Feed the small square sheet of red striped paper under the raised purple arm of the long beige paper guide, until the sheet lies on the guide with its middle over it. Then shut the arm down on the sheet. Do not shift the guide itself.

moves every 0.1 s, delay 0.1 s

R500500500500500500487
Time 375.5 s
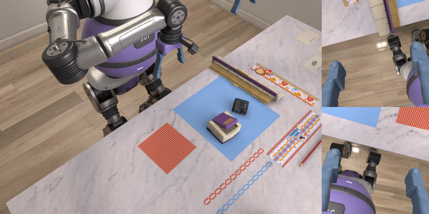C552 R510657418500600500425500434100e439620385 L583640486500600500425500434100e578577565

R500507492501505495500
R499518479503513487475
R498525470505518481500
R499525468505519479488
R499524469504519480500
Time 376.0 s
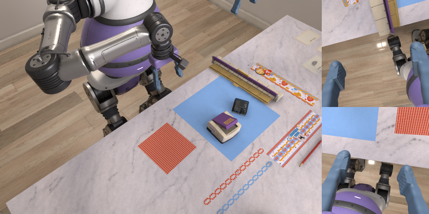C552 R509665409521598503415520451071e426626383 L583640485500600500425500434100e578577565

R499524470504519480488
R499524470504519480500
R499523470505519480487
R499523470505519480500
R499523469504519480487
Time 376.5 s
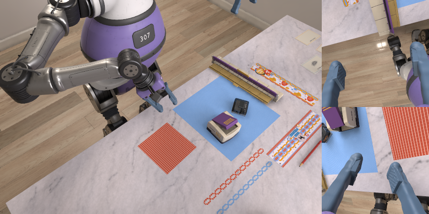C552 R509678392556583496418555486040e401639384 L583640486500600500425500434100e578577565

R499524468504519480500
R498525467504520480496
R498529473504516483500
R499534484502510489500
R499528492501505495500
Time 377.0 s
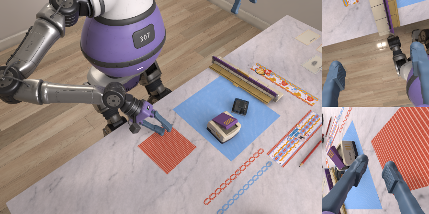C552 R508693376577561480441579515024e386648390 L583640486500600500425500434100e578577565

R500513497
hold
hold
R500501500
R500507500
R500513500
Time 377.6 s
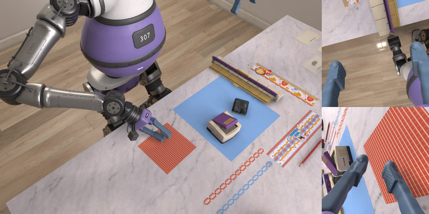C552 R508699375578559478443581517024e386652392 L583640486500600500425500434100e578577565

R500516500
R498515502500499500500
R488509514500494499500e489492502
R475504525500488500500
R469504531500485501500
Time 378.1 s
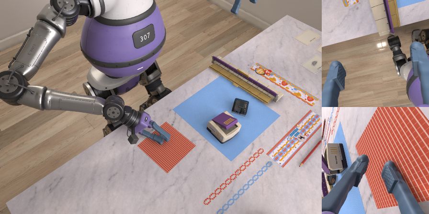C552 R506705377579558481444581514023e384653393 L583640486500600500425500434100e578577565

R469505532500484501500
R469505532501484501500
R469505531501484501500
R470505531501485501500
R471504530501486501500
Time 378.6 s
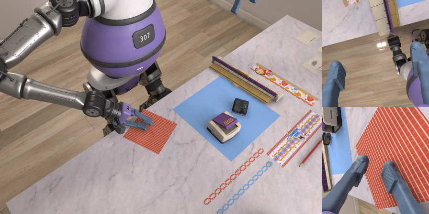C552 R490705394581558503442582497022e372641397 L583640486500600500425500434100e578578565

R480504522501490501500
R491504511501495501500
hold
R499504502500499501500
hold
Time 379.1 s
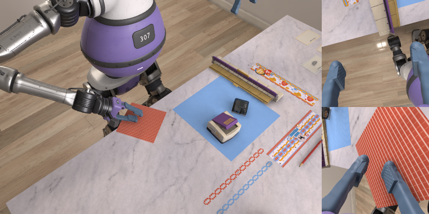C552 R482705402580558515443581489023e366638401 L583640486500600500425500434100e578578565

hold
R499504501
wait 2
Re500506502
Re497509504
hold
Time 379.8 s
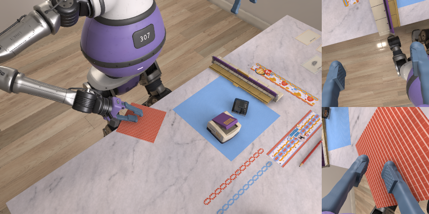C552 R482704402580558515443581488023e365639401 L583640486500600500425500434100e578577565

Re498508503
hold
Re498507503
Re499510504
hold
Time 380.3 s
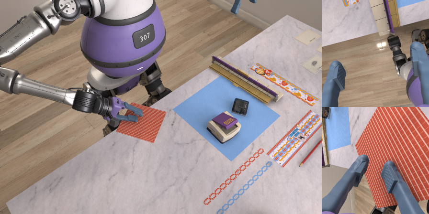C552 R482705402580558515443581488023e364642403 L583640486500600500425500434100e578577565

Re499510504
Re497513506
Re498513506
Re497512506
Re498514507
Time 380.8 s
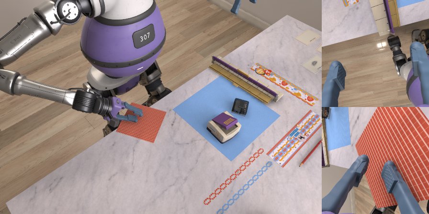C552 R482705402580558515443581488023e363647405 L583640486500600500425500434100e578577565

Re498516508
R499503501e498515508
R499498501e498508505
R497494502501502500500e494495503
R489494503500507495500
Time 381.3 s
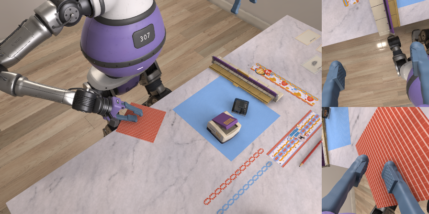C552 R482704402580559515442581489024e361653409 L583640486500600500425500434100e578578565

R482496506500510492500
R481498506500511492500
R484501502500511494500
R484501503500510493500e503470496 Le500500499
R480499506500511491500e503474497
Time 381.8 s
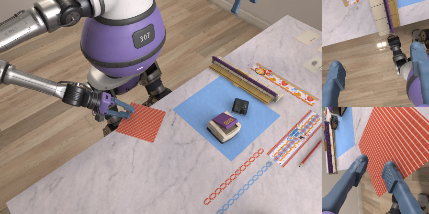C552 R474703405587550501450587498024e358633408 L583640486500600500425500434100e578577565

R479498506500512490500
R482504504500513490500
R488508502499513489500
R494514500498512489500
R500516499497511490500
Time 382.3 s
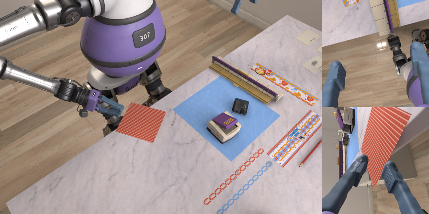C552 R464704407592533480468594507024e358629408 L583640486500600500425500434100e578577565

R508513497497508492500
R513508495499505495500
R515503494
R514501495
hold
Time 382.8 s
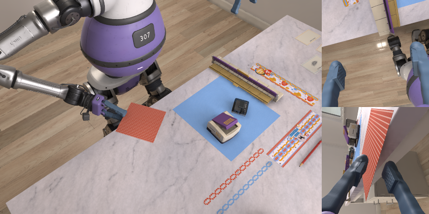C552 R468710405592520467481598507024e355649414 L583640486500600500425500434100e578577565

hold
hold
R500500500500500500476
hold
hold
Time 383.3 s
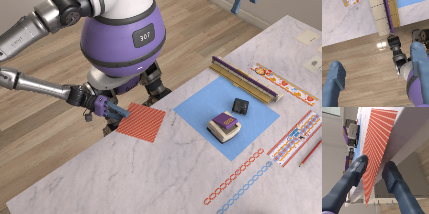C552 R470710405592521467481598507024e356650414 L583640486500600500425500434100e578577565

hold
hold
hold
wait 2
R508483503498498496500
R515466506497495492500
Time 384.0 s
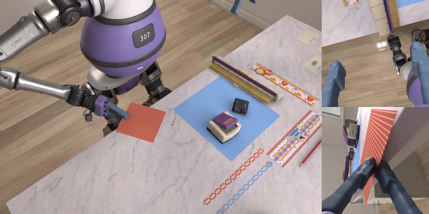C552 R470709405592520467481598507001e356650414 L583640486500600500425500434100e578577565

R519461507497494490500
R521463508498493490500
R528468510498490491500
R534475513498487493500
R540484516499485496500
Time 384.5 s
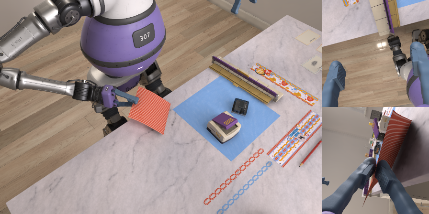C552 R483690409598502481498600501001e357652413 L583640486500600500425500434100e578577565

R544491517500484499500
R543495516500484500500
R539497515500485500500
R537499515500485500500
R537499515500485501500
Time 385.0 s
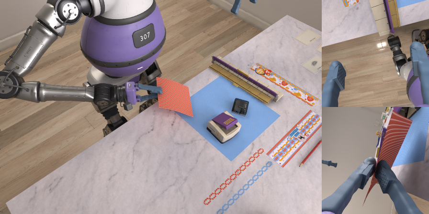C552 R506685418600499509501600500001e371666407 L583640486500600500425500434100e578577565

R537498514500485501500
R540497515500485501500
R542497516500484500500
R544497517500483500500
R545496518500482501500
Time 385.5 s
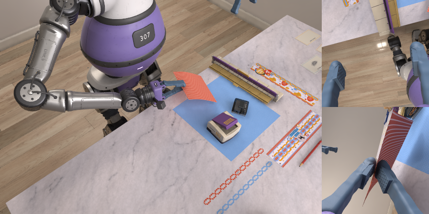C552 R528684426593499538501600500001e399660390 L583640486500600500425500434100e578577565

R546497519499482501500e573469488
R544498519499483500500e573470497
R540501522499485499500e564480506
R534504524499488499500e555489512
R520504517499493500500
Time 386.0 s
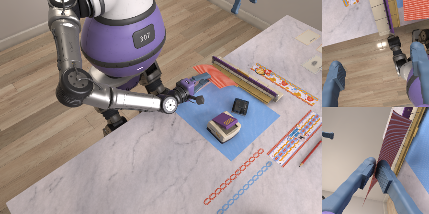C552 R551684437576499565501600499001e437646386 L583640486500600500425500434100e578577565

hold
R500500500500500500500
hold
hold
hold
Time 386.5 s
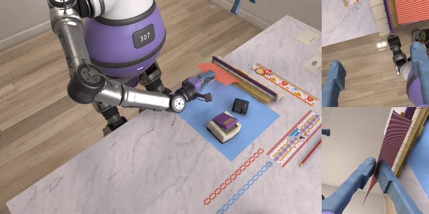C552 R555685440573500568501600499001e446645389 L583640486500600500425500434100e578577565

hold
hold
hold
R501514500496500503500
R501529500493500507500
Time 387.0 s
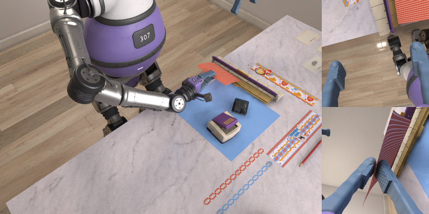C552 R555685440573501568501600498001e446645389 L583640486500600500425500434100e578577565

R501533501491500510500
R501531500489501511500
R500528500488501512500
R500524500489500512500
R503513503493500508500
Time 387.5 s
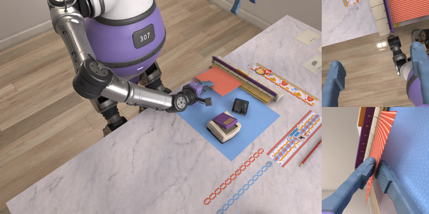C552 R555702440571528565481596480001e452641390 L583640486500600500425500434100e578577565

R507504506497500503500
R508500508
R508500508
R505500505
hold
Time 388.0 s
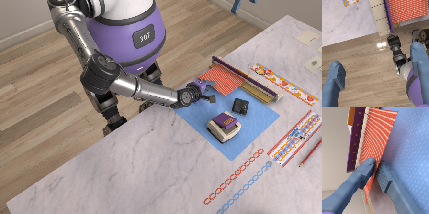C552 R559704444569534564477594476001e457638393 L583640486500600500425500434100e578577565

hold
R507500507500499500500
R515500514500498500500
R518500517
R517500516500499500500
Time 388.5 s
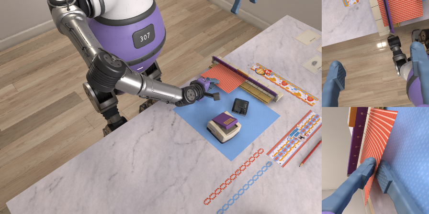C552 R563704448568534565477594475001e461638395 L583640486500600500425500434100e578577565

R516501516
R516501516
R517501516
R515501514
R509500508
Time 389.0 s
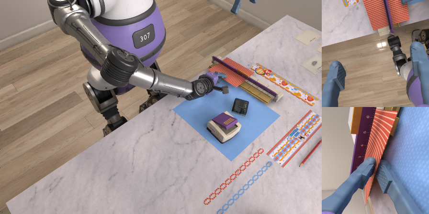C552 R572705456567534566477594475001e470640402 L583640486500600500425500434100e578577565

hold
hold
hold
R500500500499500500512
hold
hold
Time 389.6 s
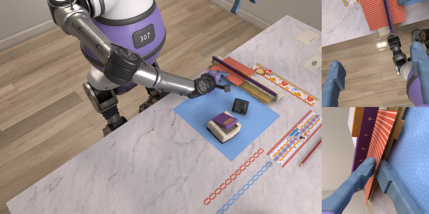C552 R574704457568534565477594474001e472641404 L583640486500600500425500434100e578577565

hold
hold
hold
R491500492
R475500476
R472500472
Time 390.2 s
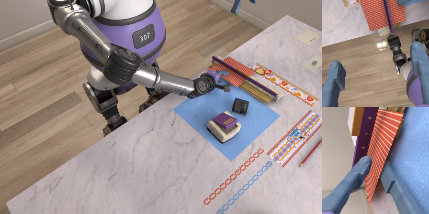C552 R572704456568534565477594474013e471640403 L583640486500600500425500434100e578577565

R485500485
R497500497
hold
hold
R507496506
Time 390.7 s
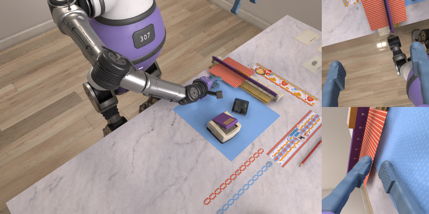C552 R565705449568534565477594474013e464639397 L583640486500600500425500434100e578577565

R513493511
R513495511
R509499508
R506500506
R506500506
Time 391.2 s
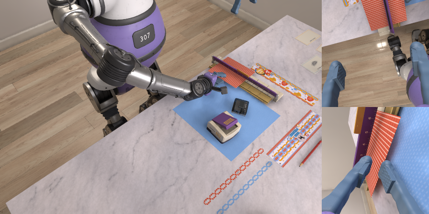C552 R570703453568534565477594474013e469638400 L583640486500600500425500434100e578577565

R507500506
R506500506
R501500502
R497500498
R497500497
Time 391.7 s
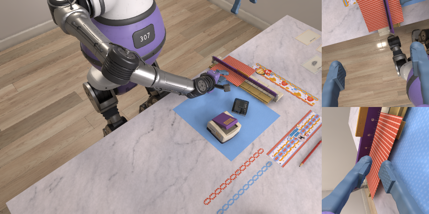C552 R572703456568534565477594474013e471639402 L583640486500600500425500434100e578577565

hold
hold
R501483498500502501500
R504469496500504502496
R509478495499509503500
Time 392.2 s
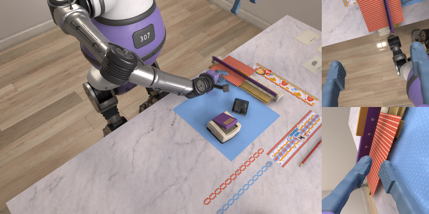C552 R572700455568534565476594475013e470636401 L583640485500600500425500434100e578577565

R515498494498514505495
R517507493497517506500
R517509492497518506500
R517509492497518506500
R517509492497517506494
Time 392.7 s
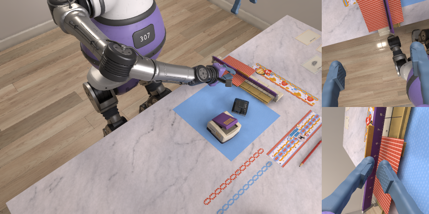C552 R579697451579543544462590479006e470635401 L583640486500600500425500434100e578577565

R517509492498517506500
R516508493498516506500e508517511
R509505496498510503500e507507508
Re503504503
R500500499500501500500
